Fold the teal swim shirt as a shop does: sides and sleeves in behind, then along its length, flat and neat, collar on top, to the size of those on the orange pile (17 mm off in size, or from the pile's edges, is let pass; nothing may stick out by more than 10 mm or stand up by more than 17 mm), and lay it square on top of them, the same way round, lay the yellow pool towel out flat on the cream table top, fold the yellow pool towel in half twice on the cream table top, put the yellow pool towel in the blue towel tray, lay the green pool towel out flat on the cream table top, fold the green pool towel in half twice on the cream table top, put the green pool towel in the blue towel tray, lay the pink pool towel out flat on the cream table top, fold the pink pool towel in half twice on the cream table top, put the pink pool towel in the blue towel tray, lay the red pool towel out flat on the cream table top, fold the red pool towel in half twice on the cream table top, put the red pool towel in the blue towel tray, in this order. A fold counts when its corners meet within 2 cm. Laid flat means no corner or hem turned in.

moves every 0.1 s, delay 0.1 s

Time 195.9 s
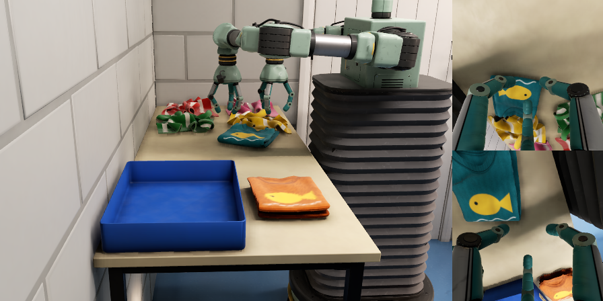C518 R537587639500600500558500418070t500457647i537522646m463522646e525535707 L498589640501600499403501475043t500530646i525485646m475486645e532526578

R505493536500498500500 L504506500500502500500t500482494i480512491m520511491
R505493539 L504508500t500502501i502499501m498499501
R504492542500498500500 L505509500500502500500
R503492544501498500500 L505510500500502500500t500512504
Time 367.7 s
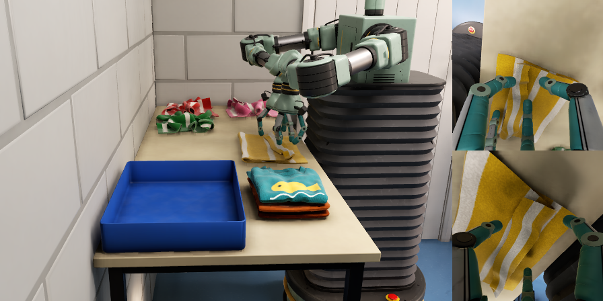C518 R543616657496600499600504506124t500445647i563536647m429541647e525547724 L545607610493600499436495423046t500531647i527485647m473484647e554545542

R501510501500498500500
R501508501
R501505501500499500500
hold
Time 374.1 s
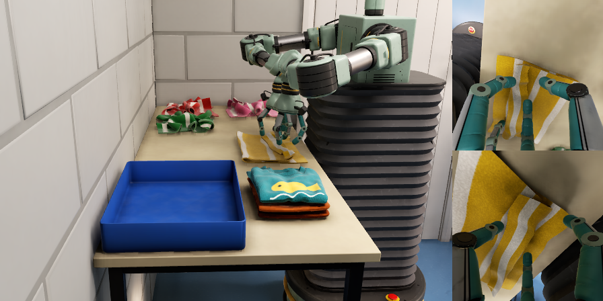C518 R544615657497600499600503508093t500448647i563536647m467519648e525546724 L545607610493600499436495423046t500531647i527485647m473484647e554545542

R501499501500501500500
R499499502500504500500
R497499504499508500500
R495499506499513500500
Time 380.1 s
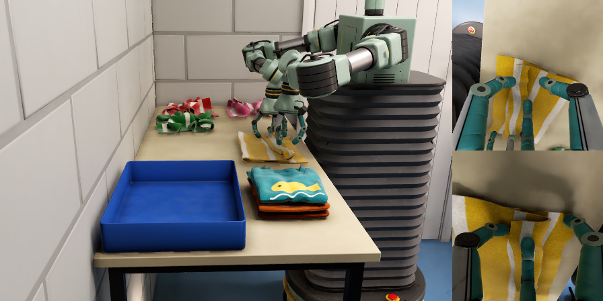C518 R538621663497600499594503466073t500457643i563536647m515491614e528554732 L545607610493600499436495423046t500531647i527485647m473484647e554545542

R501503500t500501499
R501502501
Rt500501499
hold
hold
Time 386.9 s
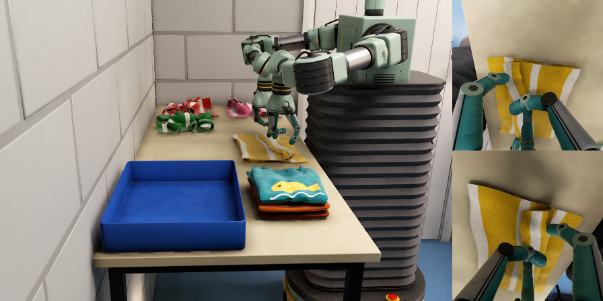C518 R532614661502600499598498478056t500521614i537522646m463522647e526548731 L539607612499600501420500441056t500479616i538479647m463479647e552543543

R478498496500487496500t500500502 L481503508502524495500t500500497
R479498496500487496500t500500502 L482504508501523495500
R481498496500488496500 L483505508501522496500
R483498496500489496500t500500498 L484506507501520496500
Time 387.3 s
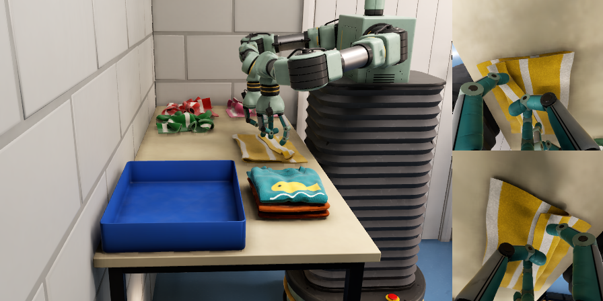C518 R525614660507600500600493493056t500521616i537522646m463522647e525545729 L533609615506600502407506464056t500479614i538479647m463479647e549542547

R485498496500490497500t500500497 L487506506501518497500
R487498497500492498500 L489507505501515497500
R491499498500494498500 L492507504501511498500t500500501
R494499499500496499500 L495507504501508498500
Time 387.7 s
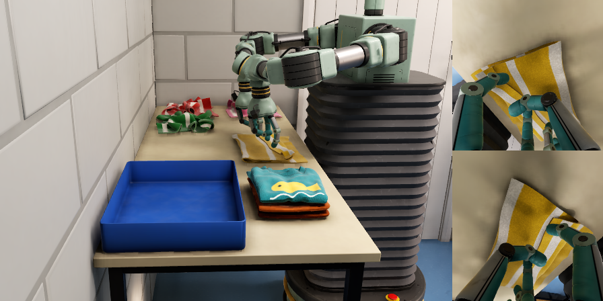C518 R519614658511599501599489504056t500522614i537522646m463522647e525544726 L528611617510599501402510484056t500479614i538479647m463479647e546541551

R497500500500497499500 L498508503500505499500t500500501
R498501500 L499508502t500500502
R500504501t500500501 L500509501
R501508501 L501509501t500500502
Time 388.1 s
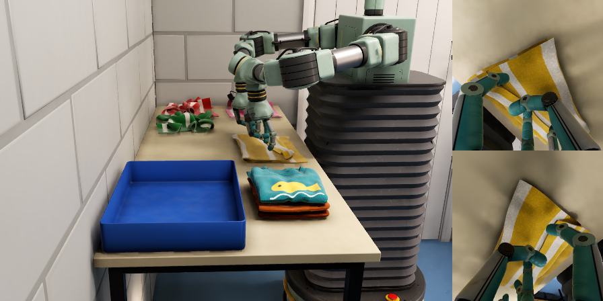C518 R517614658512599501599488508056t500521614i537522646m463522647e524543725 L526614618512599501401512491056t500479615i538479647m463479647e544542553

R502510501t500500501 L502510501
R503511501t500500501 L503510501t500500498
R503510501t500500502 L503509501t500500497
R503508501t500500502 L503507500
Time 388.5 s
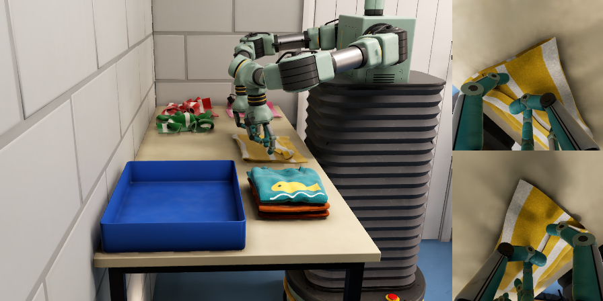C518 R518617658512599501599488508056t500522615i537522646m463522647e525545725 L527617618512599501401512491056t500479617i538479647m463479647e544545553

hold
Rt500500498
Rt500500497
L501499501
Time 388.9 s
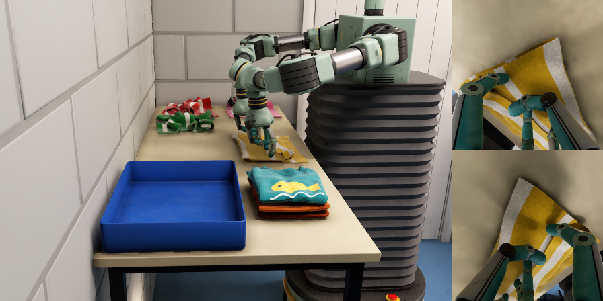C518 R518619658512599501599488508056t500522615i537522646m463522647e525547725 L527619618512599501401512491056t500479614i538479647m463479647e545546553

hold
Lt500500501
hold
R504500501 L503499501t500500502
R506500501t500500501 L505499501
R510500501 L508499501t500500502
R512500502t500500501 L510500500
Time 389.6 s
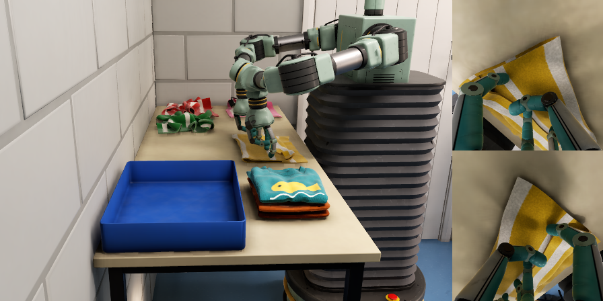C518 R519619658512599501599488508056t500522614i537522646m463522647e525547725 L527619618512599501401512491056t500479616i538479647m463479647e545546553

R514500502t500500501 L512500500t500500498
R515499502t500500502 L513500501t500500497
R517499502t500500502 L514499501
R519499502 L516499501
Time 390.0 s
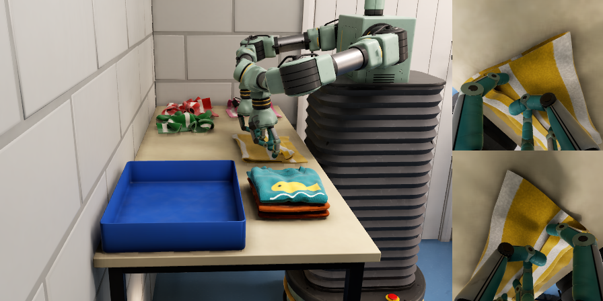C518 R522620658512599501599488508056t500522616i537522646m463522647e525548726 L531620618512599501401512491056t500479615i538479647m463479647e546547552

R521499502t500500498 L517499501
R521499502t500500497 L518499502
R521498502 L518498502
R522498503 L518498502
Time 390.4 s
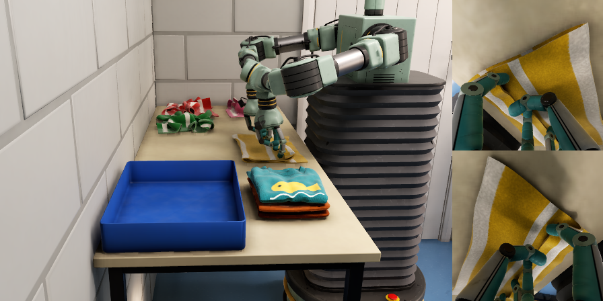C518 R528620659512599501599488508056t500522615i537522646m463522647e526549727 L535620618512599501401512491056t500479614i538479647m463479647e546547551

R523499503 L518499502t500500501
R523499503 L518499502
R522499503 L518499502t500500502
R522499502t500500501 L518498502
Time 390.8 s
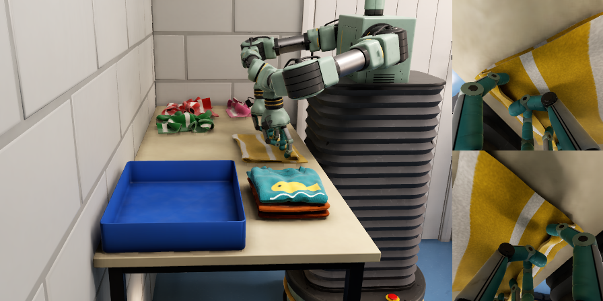C518 R535620659512599501599488509056t500522614i537522646m463522647e526550728 L541620618512599501401512491056t500478615i538479647m463479647e547548550

R522499502 L517499501t500500502
R521499502t500500501 L517499501
R519499502t500500501 L516499501t500500498
R518499502t500500502 L515499502t500500497
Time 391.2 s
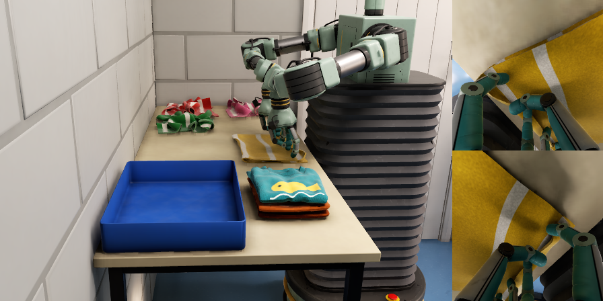C518 R542620660512599501599488508056t500522615i537522646m463522647e526551728 L546620619512599501401512491056t500479617i538479647m463479647e548549550

R517499502 L514499502
R515499502 L513499502
R513499502t500500498 L511499502
R511499501t500500497 L509498501
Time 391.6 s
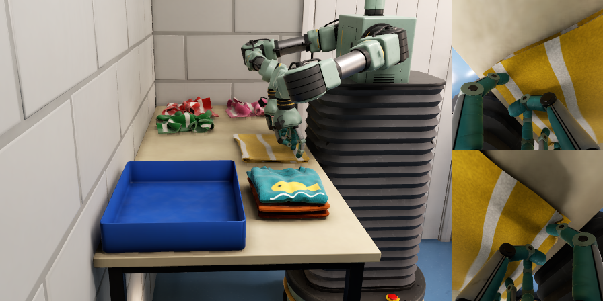C518 R547620660512599501599488509056t500522617i537522646m463522647e526552728 L550620619512599501401512491056t500479614i538479647m463479647e548550550

hold
L503499501t500500501
hold
L501499501
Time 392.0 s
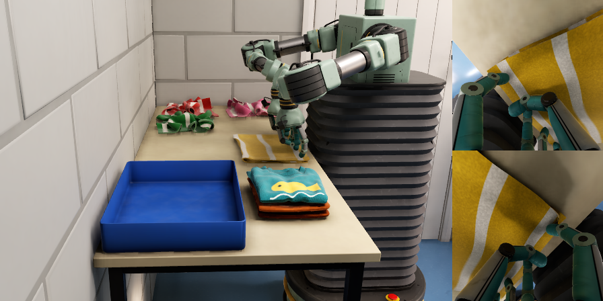C518 R549620660512599501599488508056t500522614i537522646m463522647e526553727 L552620619512599501401512491056t500478614i538479647m463479647e548551549

Lt500500502
Rt500500501
R501498501t500486516i487492500m512492500 L501497501t500514516i487507500m512507500
R500492501t500450532i492495501m507495500 L500492501t500550530i492504500m508504500
R499485501t500450529m506496500 L499486501t500550527
